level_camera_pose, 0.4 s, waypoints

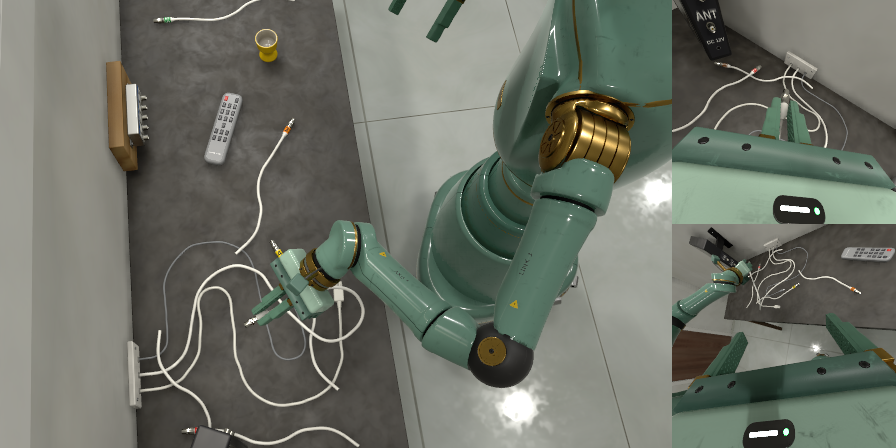R 143 1004 757, -47 62 -62, -46 43 78, 110. L -114 1198 294, -72 57 -40, -50 -2 87, 11. Camera 2188, 1 93 36, 100 -1 0
R536751439453562438454543578110 L471799324428557460450498587011

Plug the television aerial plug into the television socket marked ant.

L469798312454557433417498555000
